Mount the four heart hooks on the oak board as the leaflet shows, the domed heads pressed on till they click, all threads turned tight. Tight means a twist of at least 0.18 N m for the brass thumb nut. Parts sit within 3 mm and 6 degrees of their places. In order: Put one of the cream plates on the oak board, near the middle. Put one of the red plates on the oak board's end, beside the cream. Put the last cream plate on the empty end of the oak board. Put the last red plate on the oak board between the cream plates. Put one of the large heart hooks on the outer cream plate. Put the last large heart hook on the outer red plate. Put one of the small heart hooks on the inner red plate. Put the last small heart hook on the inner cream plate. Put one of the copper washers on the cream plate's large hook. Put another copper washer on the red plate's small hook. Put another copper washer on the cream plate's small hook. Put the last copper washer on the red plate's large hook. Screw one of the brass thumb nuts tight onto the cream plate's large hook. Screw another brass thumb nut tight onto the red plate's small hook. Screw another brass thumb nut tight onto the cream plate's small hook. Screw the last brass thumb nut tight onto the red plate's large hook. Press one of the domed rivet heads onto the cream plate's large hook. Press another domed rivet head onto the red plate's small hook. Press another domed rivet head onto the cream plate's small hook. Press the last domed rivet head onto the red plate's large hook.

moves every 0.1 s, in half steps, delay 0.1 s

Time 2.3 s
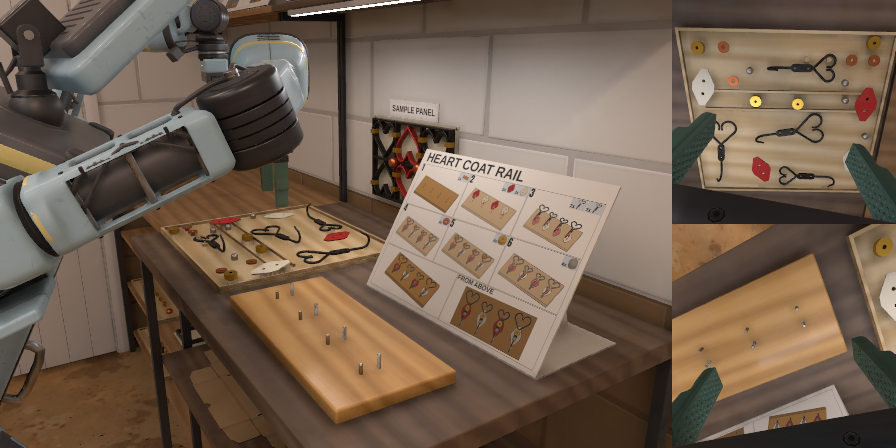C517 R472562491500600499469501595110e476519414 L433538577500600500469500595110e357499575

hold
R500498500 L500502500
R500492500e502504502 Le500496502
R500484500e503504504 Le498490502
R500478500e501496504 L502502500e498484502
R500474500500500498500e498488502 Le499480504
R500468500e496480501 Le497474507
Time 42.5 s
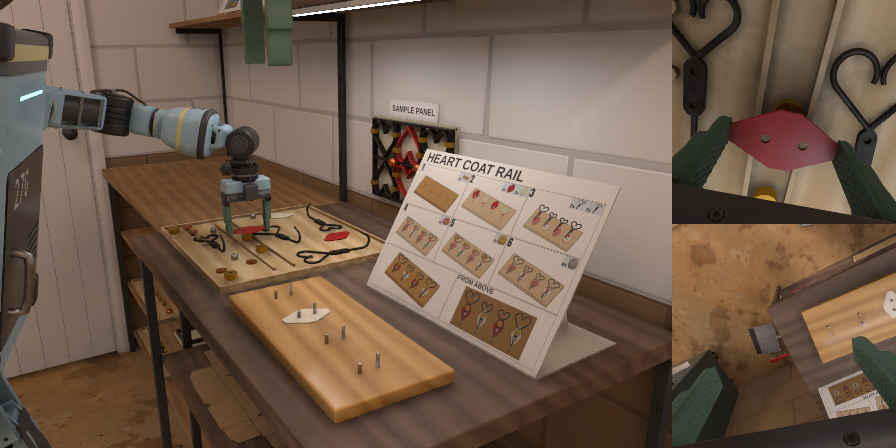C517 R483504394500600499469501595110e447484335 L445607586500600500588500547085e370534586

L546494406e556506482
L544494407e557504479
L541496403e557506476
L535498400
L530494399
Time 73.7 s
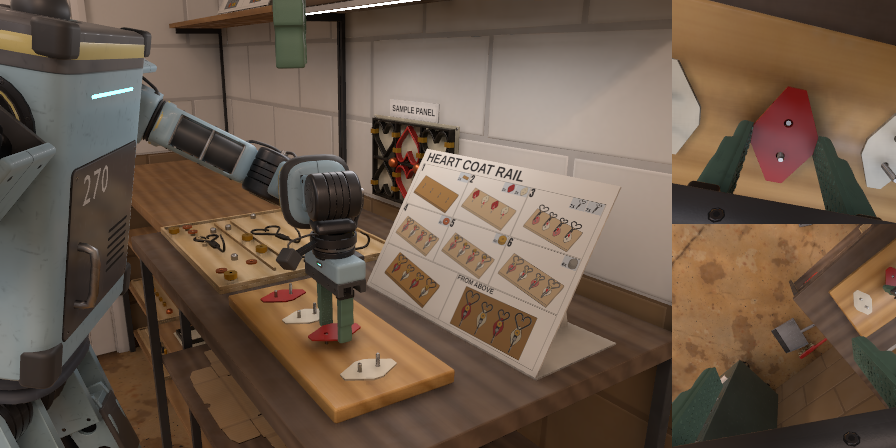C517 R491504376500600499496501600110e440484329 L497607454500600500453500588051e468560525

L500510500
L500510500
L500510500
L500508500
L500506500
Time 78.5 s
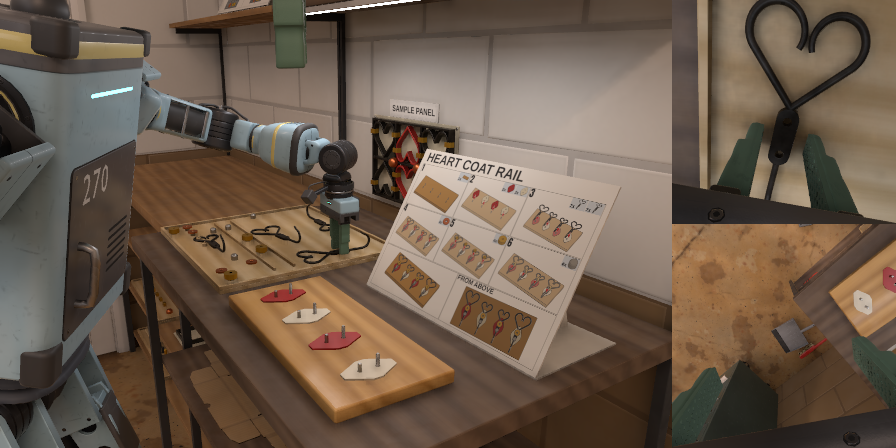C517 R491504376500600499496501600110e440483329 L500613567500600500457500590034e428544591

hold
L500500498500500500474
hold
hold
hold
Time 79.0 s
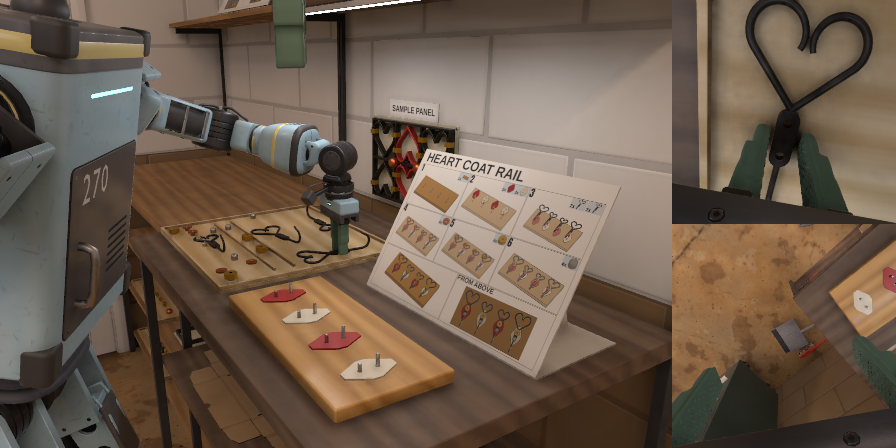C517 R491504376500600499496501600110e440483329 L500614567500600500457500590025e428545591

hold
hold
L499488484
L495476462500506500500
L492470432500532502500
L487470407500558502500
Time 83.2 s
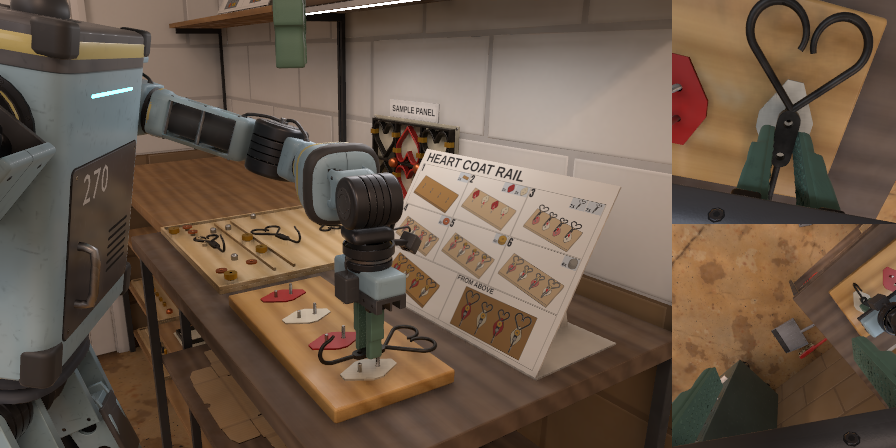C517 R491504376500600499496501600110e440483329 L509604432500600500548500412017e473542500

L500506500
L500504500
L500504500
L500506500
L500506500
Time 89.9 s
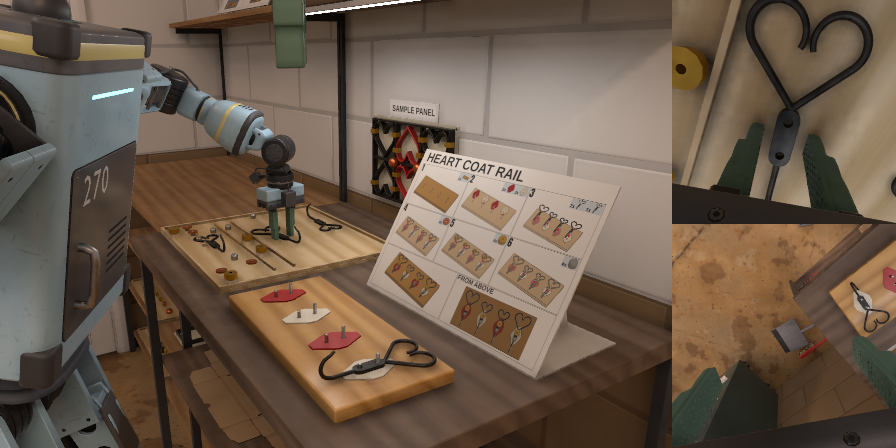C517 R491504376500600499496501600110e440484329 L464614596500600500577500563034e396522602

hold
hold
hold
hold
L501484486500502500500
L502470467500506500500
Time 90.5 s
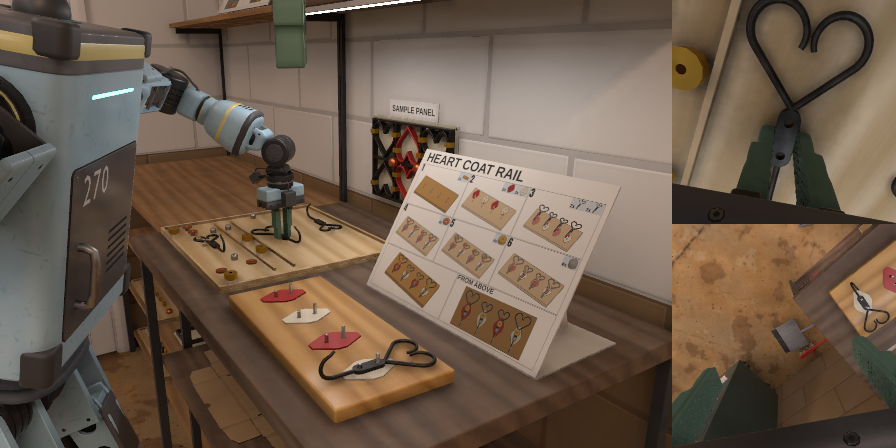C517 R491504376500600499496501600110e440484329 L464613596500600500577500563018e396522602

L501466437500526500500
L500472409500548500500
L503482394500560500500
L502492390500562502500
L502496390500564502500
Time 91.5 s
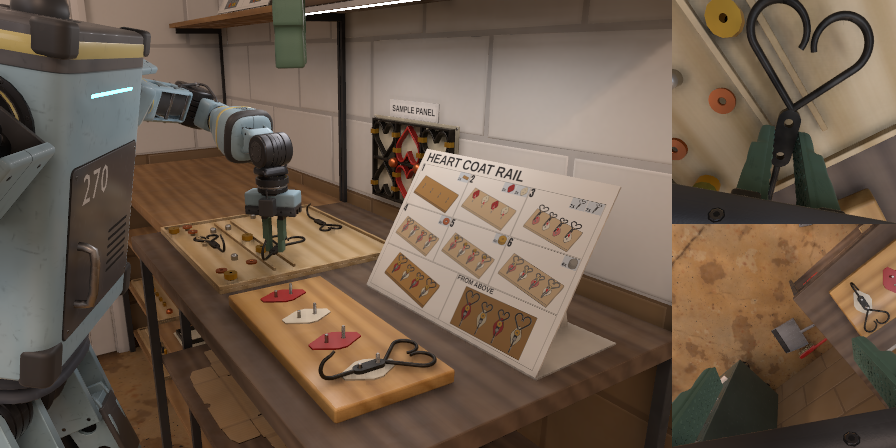C517 R491504376500600499496501600110e440483329 L465605544500600500595500469017e412531600

L502494390500564500500
L502494390500564500500
L502494390500562500500
L501494396500558500500e590528435
L501496416498540500500
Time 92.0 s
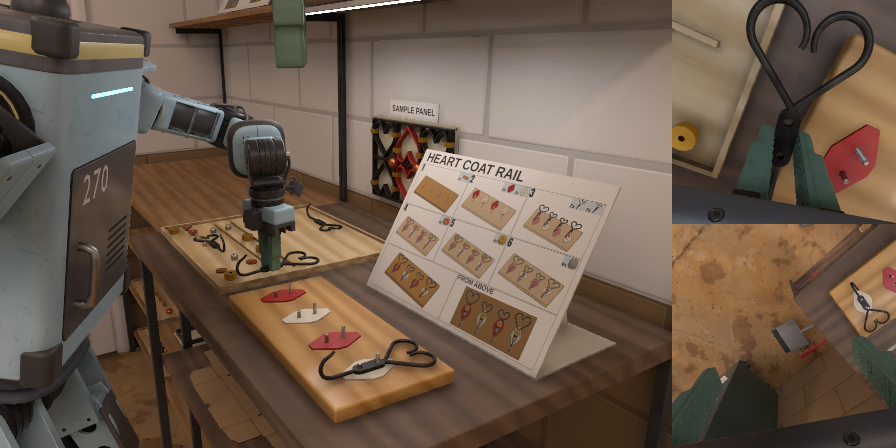C517 R491504376500600499496501600110e440483329 L466604516500600500565500424017e436544587

L501500439498520500500
L500500467500508500500
hold
hold
hold
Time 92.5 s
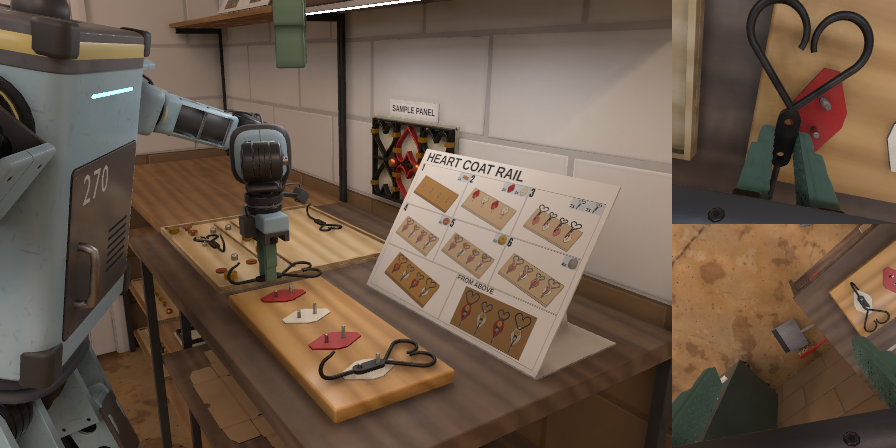C517 R491504376500600499496501600110e440484329 L466603502500600500548500412017e448547577

L513502492
L527502483
L533502478
L529504481
L518502489
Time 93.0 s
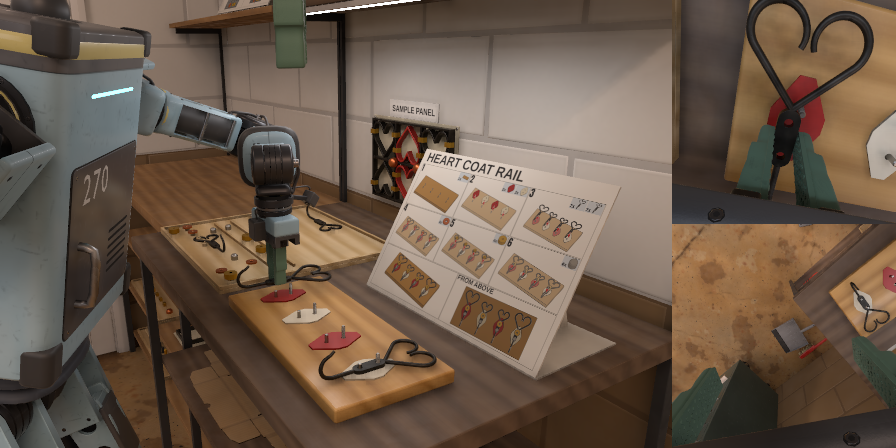C517 R491504376500600499496501600110e440484329 L471604499500600500548500412017e451548574

hold
hold
hold
L500500500
L500502500
L500504500
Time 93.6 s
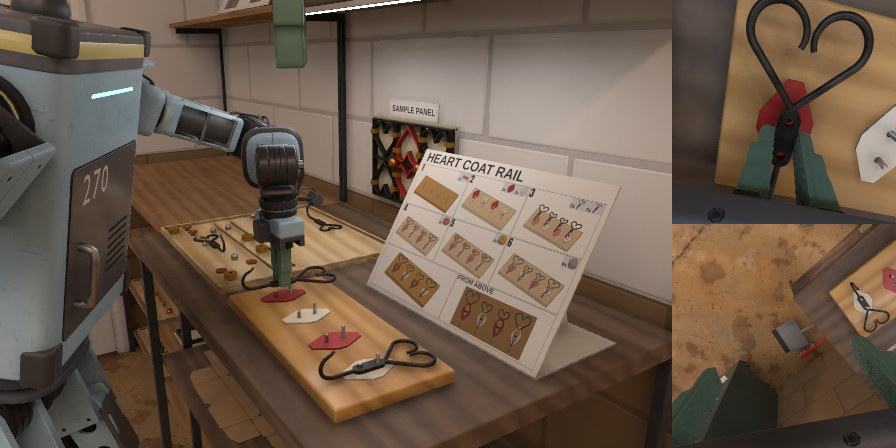C517 R491504376500600499496501600110e440484329 L473604498500600500548500412017e452548572

L500504500
L500504500
L500506500
L500506500
L500506500
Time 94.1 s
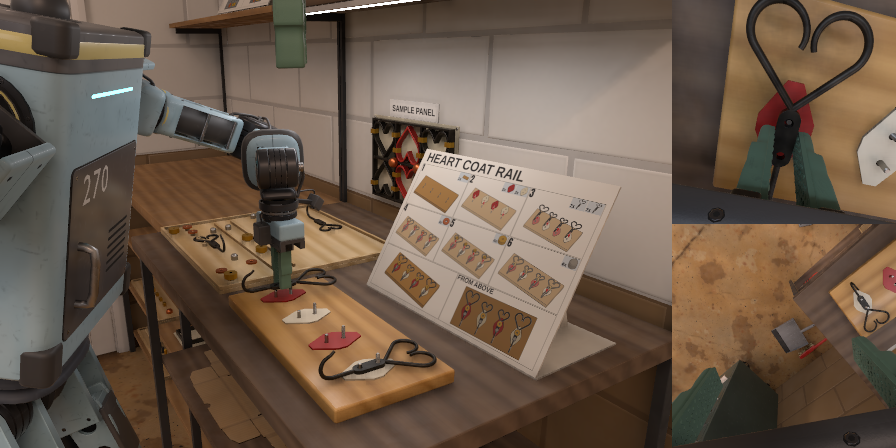C517 R491504376500600499496501600110e440484329 L473605498500600500548500412017e452549572

L500506500
L500504500
L500504500
L500508500
L500510500
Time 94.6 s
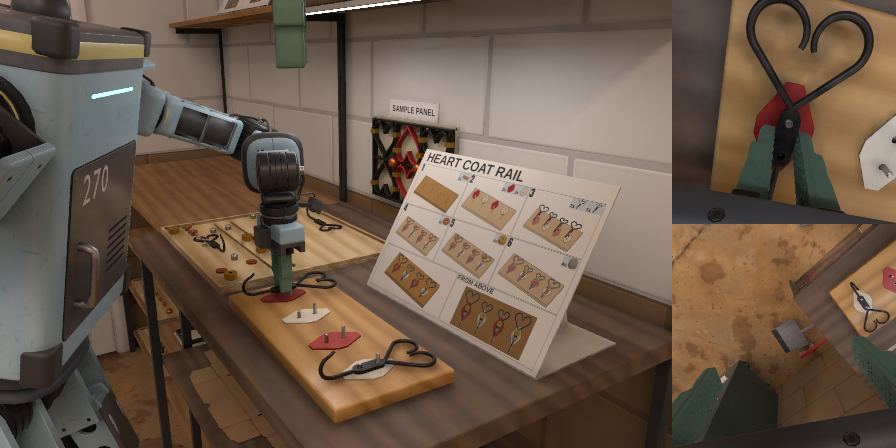C517 R491504376500600499496501600110e440484329 L473607498500600500548500412017e452549572

L500510500
L500508500
L500506500
L500504500
hold
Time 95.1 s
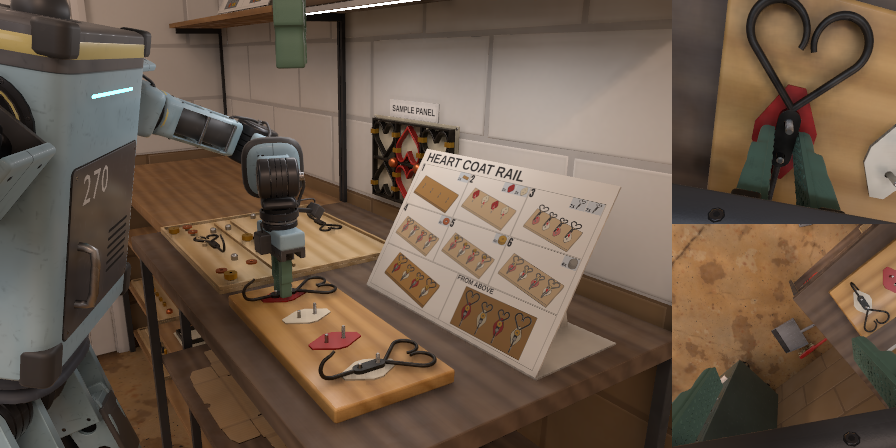C517 R491504376500600499496501600110e440484329 L473610498500600500548500412017e452551572

hold
L500502500500500500510
hold
hold
hold
L501488504
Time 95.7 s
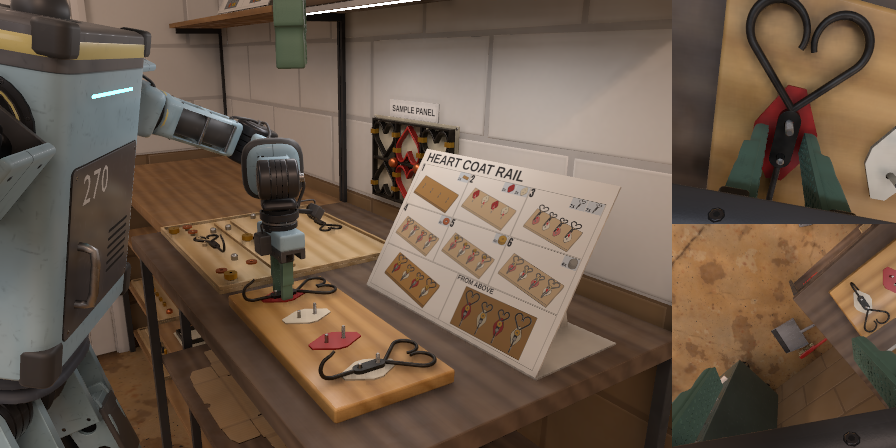C517 R491504376500600499496501600110e440484329 L473610498500600500548500412027e451551572

L499470508
L503458528500496500507
L507456560500488500500
L509468582500478500500
L508488590500470500500
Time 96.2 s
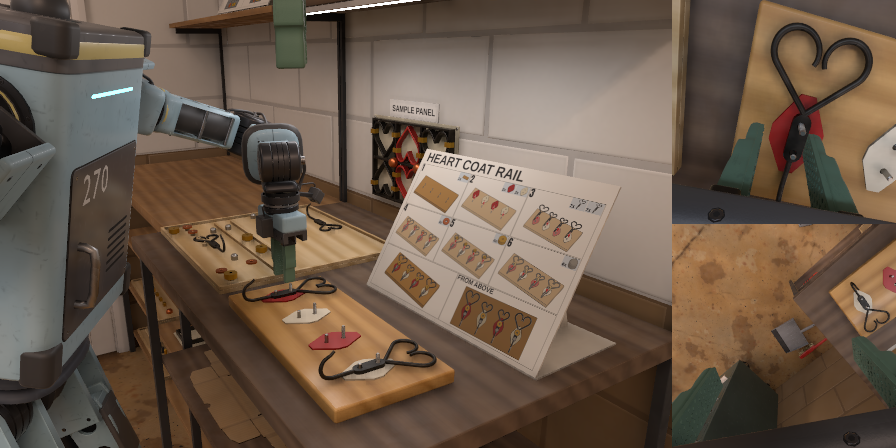C517 R491504376500600500496500600110e440484329 L474602505500600500552500415034e448546578

L509502594500466500500
L511506594500464500500
L509506594500464500500
L509506594500464500500
L511506594500464500500
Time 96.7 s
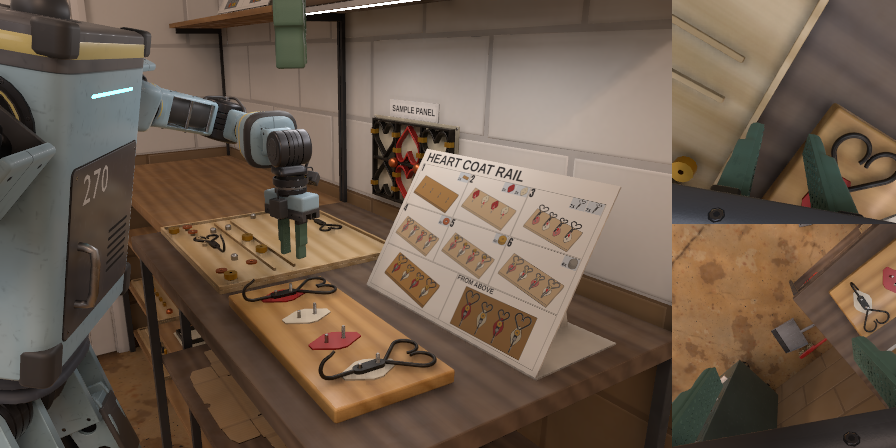C517 R491504376500600500496500600110e440484329 L476601530500600500576500435034e430539592

L511508594500464500500
L509508594500464500500
L509506592500466500500
L510506592500466500500
L511506594500464500500
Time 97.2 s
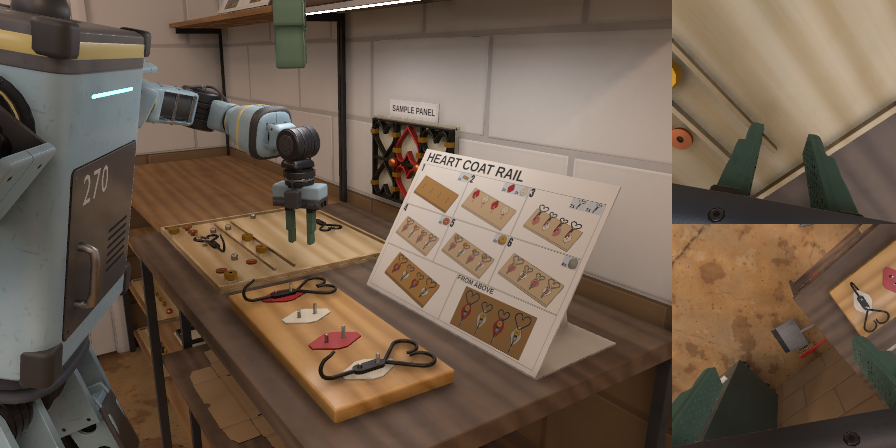C517 R491504376500600500496500600110e440484329 L479603556500600500593500464034e416532598

L509508594502464500500
L509508594502464500500
L511506594500464500500
L511506594500466500500
L510506592500466500500
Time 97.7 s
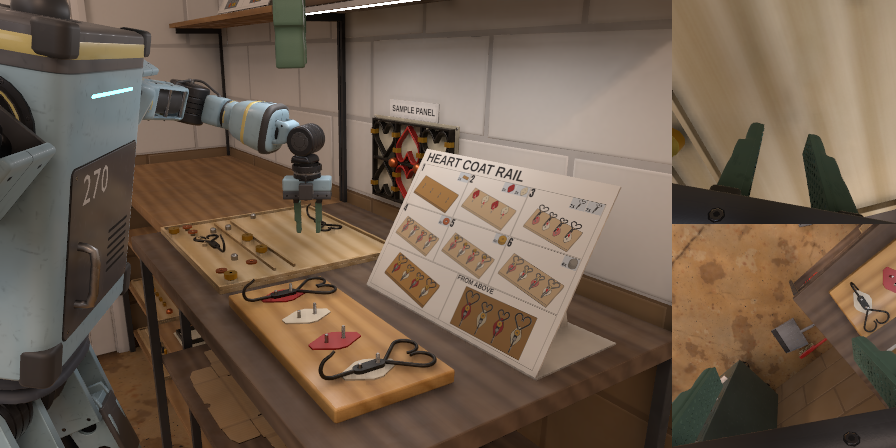C517 R491504376500600500496500600110e440484329 L482605582500600500600500498034e410529600

L509506592500464500500
L509506592502464500500e508496499
L510508592502466500500
L513506593500466498500
L509510594500466500500
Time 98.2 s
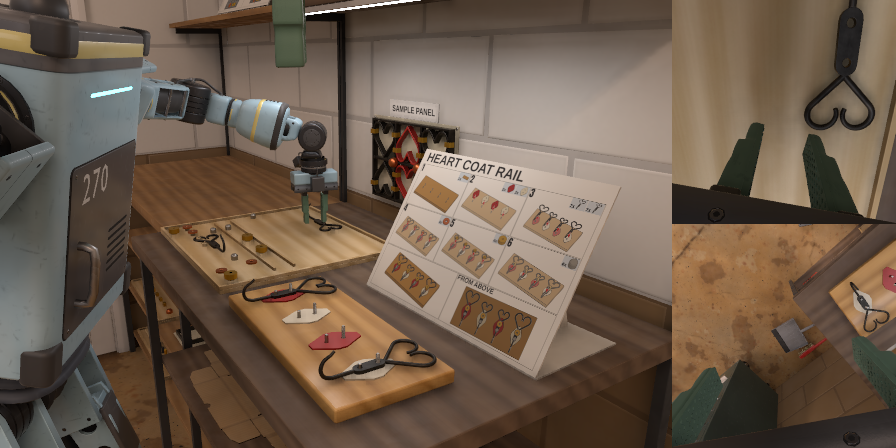C517 R491504376500600500496500600110e440483329 L484607605500600500596500528034e411529600

L509508582502474500500
L507510562502486500500
L503508538
L501504516
hold
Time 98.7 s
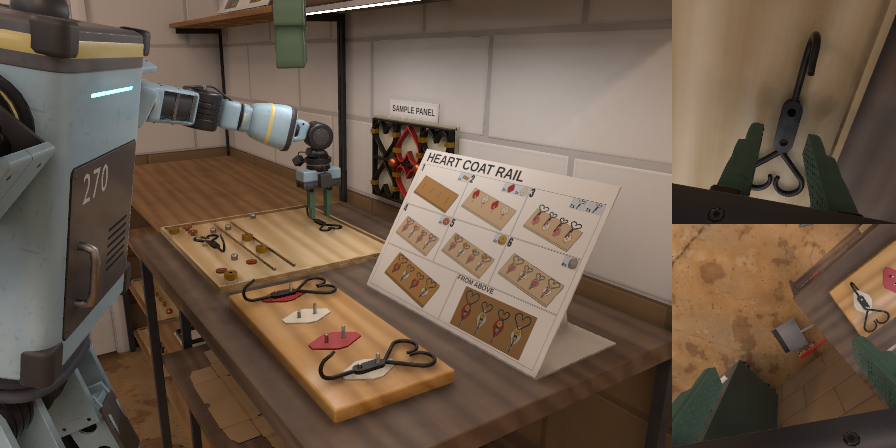C517 R491504376500600499496501600110e440483329 L486609627500600500587500549034e418533598

hold
L502508500
L504516499500502500500
L504520499
L500518500
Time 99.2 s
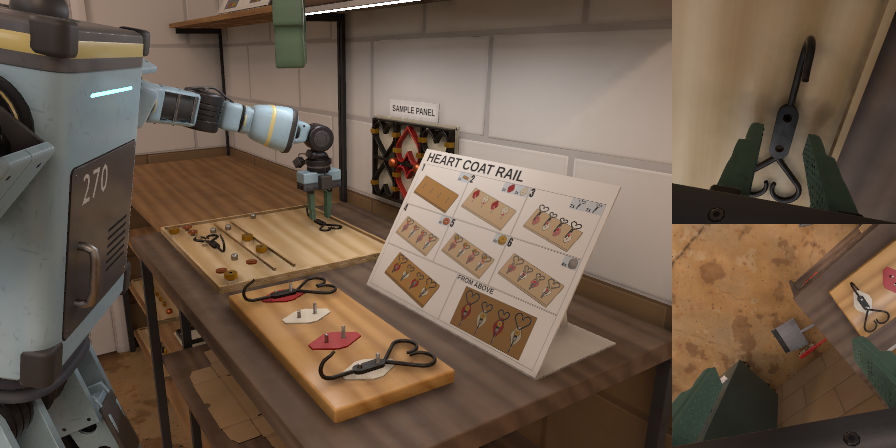C517 R491504376500600499496501600110e440483329 L486611628500600500587500548034e419534597

L498512500
hold
hold
L502500500500500500474
hold
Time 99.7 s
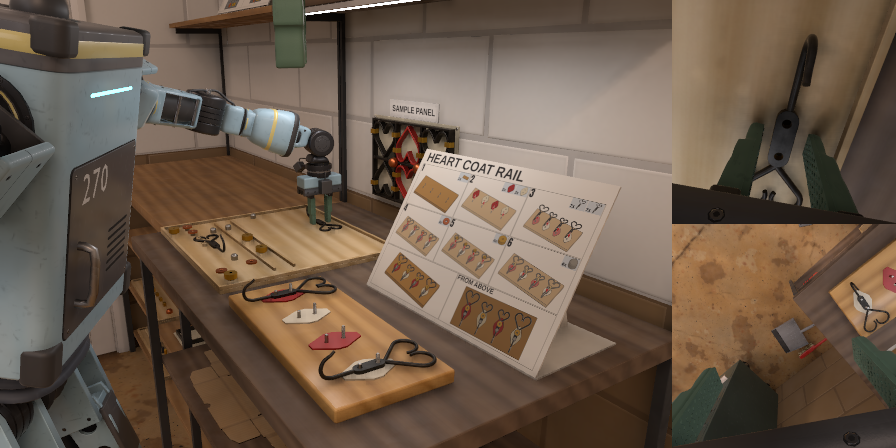C517 R491504376500600499496501600110e440483329 L486614628500600500588500548034e420535597

L500500500
hold
hold
hold
hold
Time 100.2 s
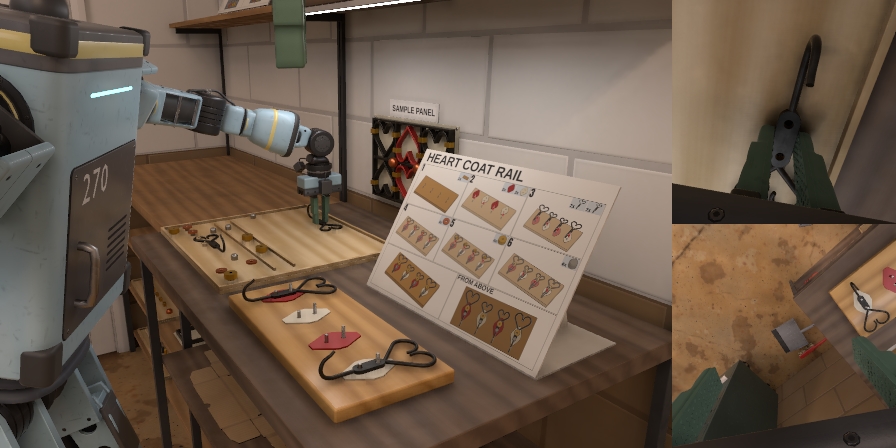C517 R491504376500600499496501600110e440483329 L486614628500600500588500548018e420535597

hold
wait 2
L501490482
L501480461500496500500
L503480436500484500500
L505486414500472500500
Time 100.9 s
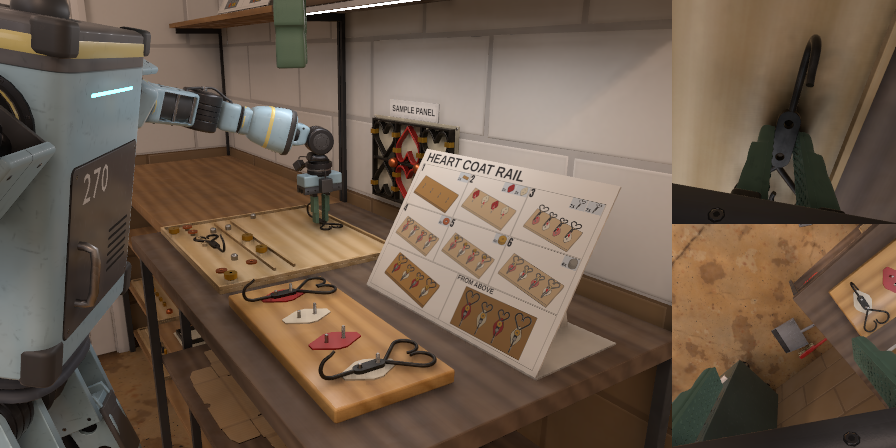C517 R491504376500600499496501600110e440483329 L487611622500600500586500551017e418534598

L505490406500466500500
L505490406498464500500
L503490406498462500500
L503492406498462500500e506494501
L505492406500464500500
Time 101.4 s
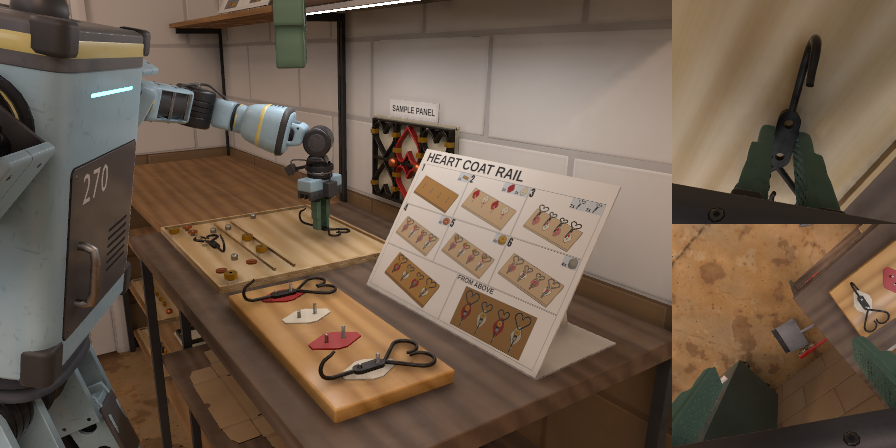C517 R491504376500600499496501600110e440483329 L488608596501600500565499576017e414532599

L505490404500464500500
L505488406498462500500
L503490406498462502500
L505492406500464500500
L505492406500462500500
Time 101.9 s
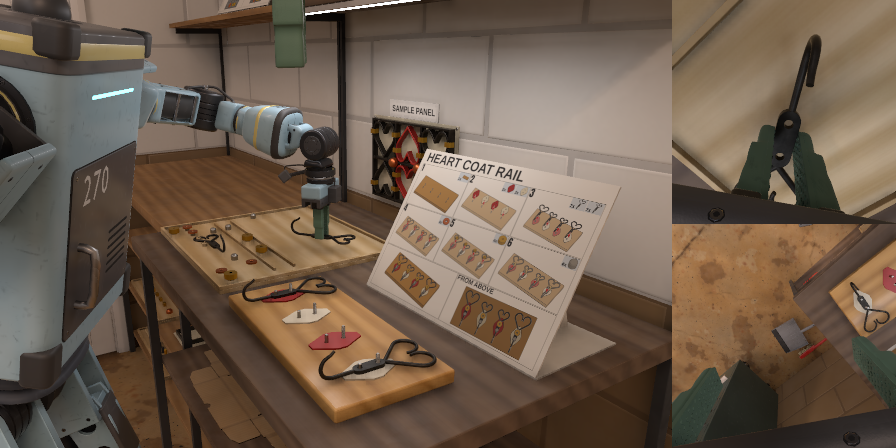C517 R491504376500600499496501600110e440484329 L489606570500600500534500594017e419533598

L503492406498462500500
L505490406498464500500
L505490406500464500500e548514475
L505490406500462500500
L508490407500462500500
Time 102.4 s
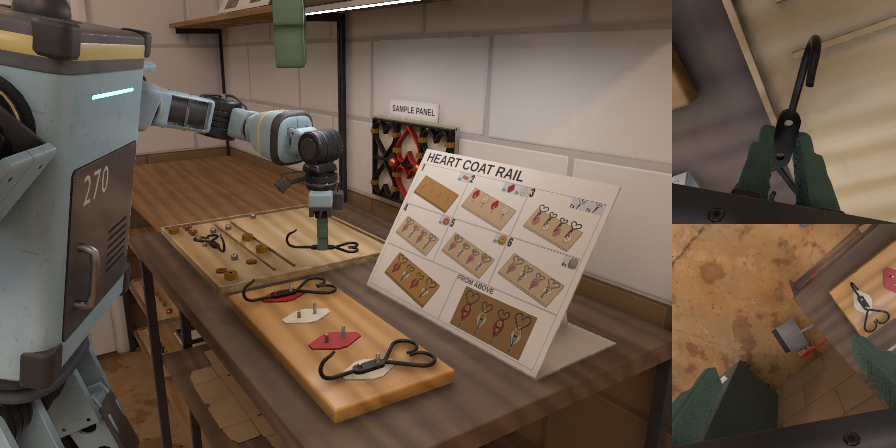C517 R491504376500600499496501600110e440484329 L491603544500600500500500600017e430538592

L509492405500462500500
L512492406500464500500
L516494408500464500500
L522496409498464500500
L524496410498466498500e558516439
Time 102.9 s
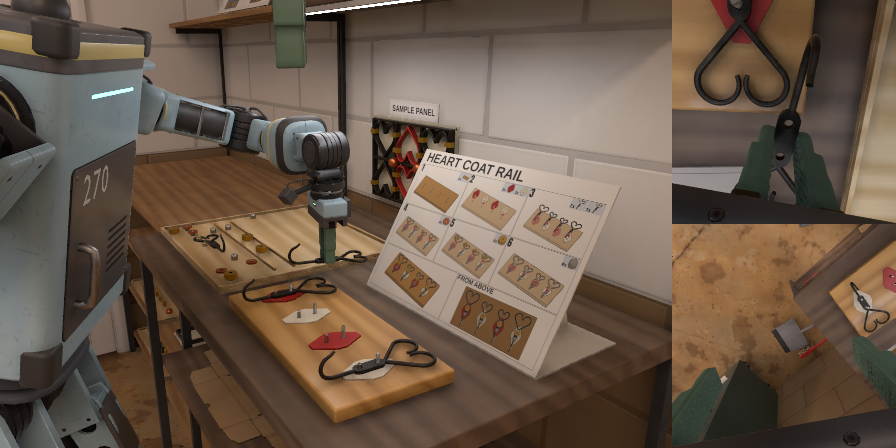C517 R491504376500600499496501600110e440484329 L494602518500600500465500594017e446545580

L521496425500478498500e549508444
L517498446500490500500
L509498472500496500500
hold
hold
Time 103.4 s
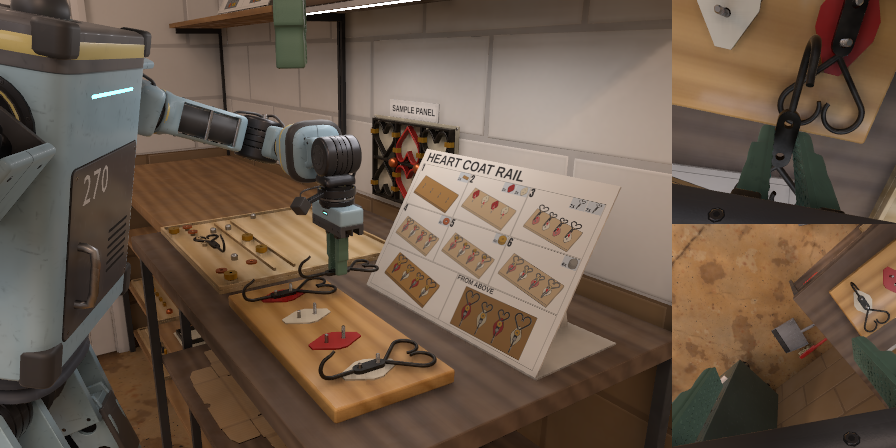C517 R491504376500600499496501600110e440484329 L499601503500600500452500588017e457548568

hold
hold
B498496500
L500500500 B495489500
B492482500
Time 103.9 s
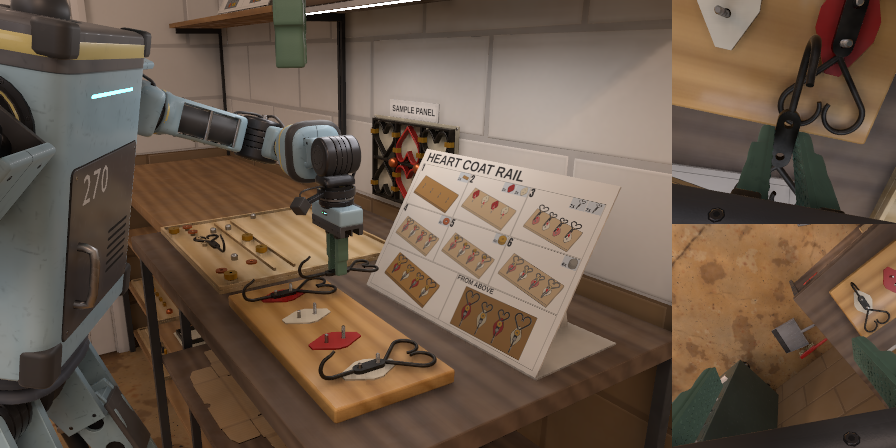C517 R491504376500600499496501600110e440484328 L498601502500600500452500588017e456548567

B489476500
B487472500
B485469500
B485468500
B486468500
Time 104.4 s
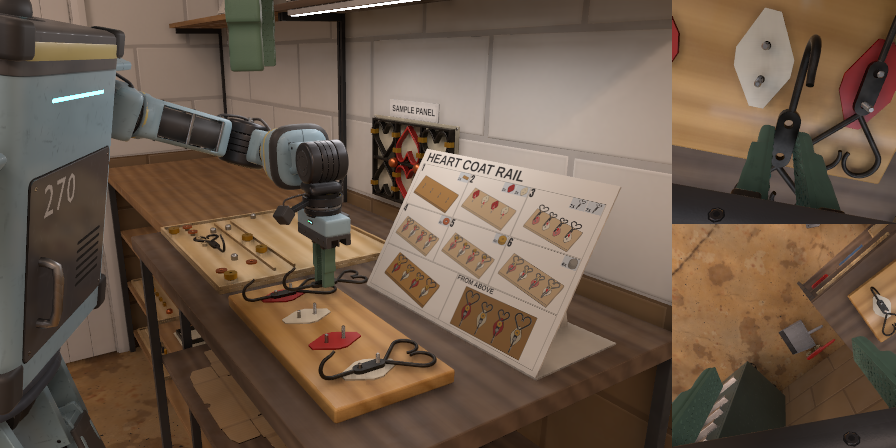C517 R485504360500600499496501600110e434484315 L492601487500600500452500588017e451548554

B487471500
B488475500
B491481500
B494487500
hold
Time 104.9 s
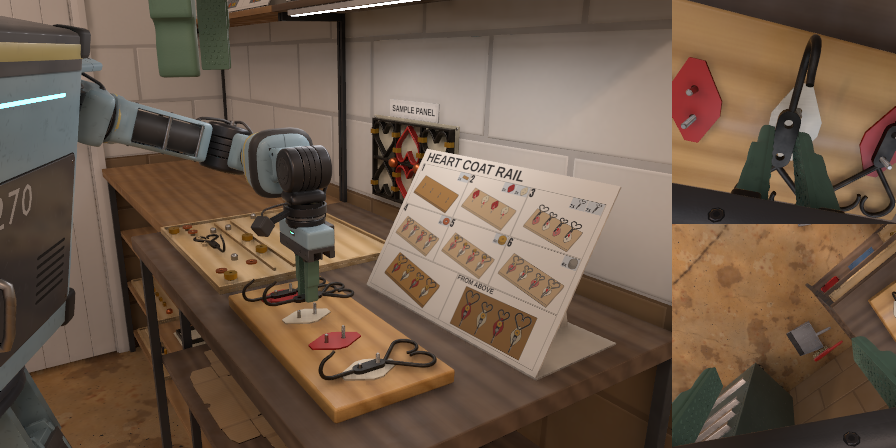C517 R479504345500600500496500600110e428484299 L486601473500600500452500588017e445548538

hold
hold
hold
hold
hold
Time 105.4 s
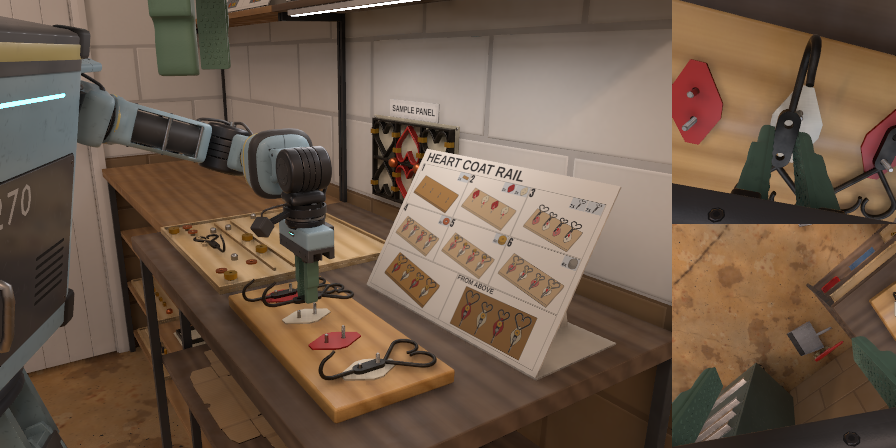C517 R479504346500600499496501600110e427484298 L486601473500600500452500588017e444548537

hold
hold
L510500490
L520500476
L532500464
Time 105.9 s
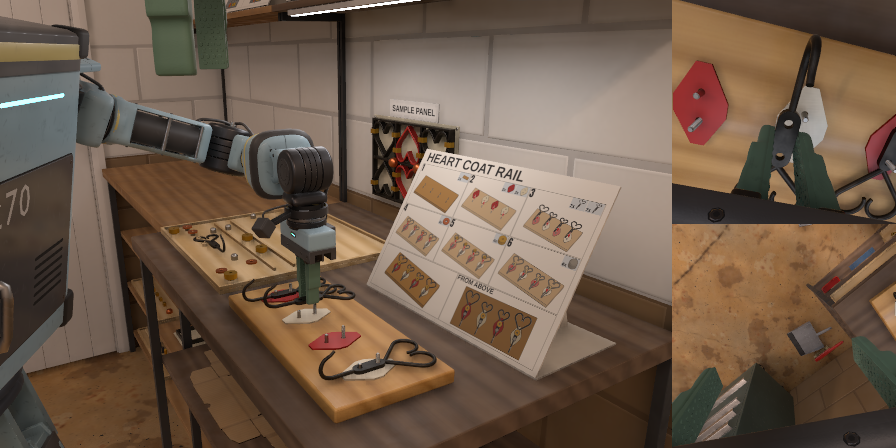C517 R479504346500600499496501600110e427484298 L487601471500600500452500588017e445548536

L541500456
L536500461
L526500473
L512500486
L503500495
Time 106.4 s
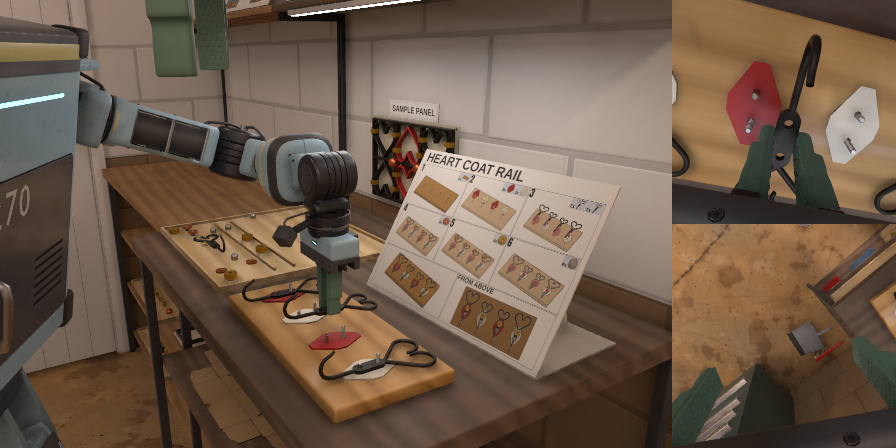C517 R479504345500600499496501600110e427484298 L496601462500600500452500588017e451548525

hold
hold
L503502485
L508506468
L508514464
L507516472
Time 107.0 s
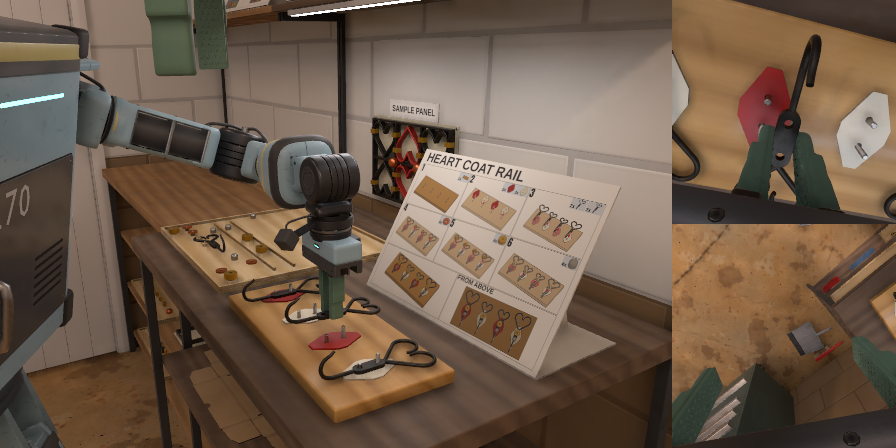C517 R479504345500600499496501600110e427484298 L496602459500600500452500588017e453549521

L503510485
L501502496
hold
hold
hold
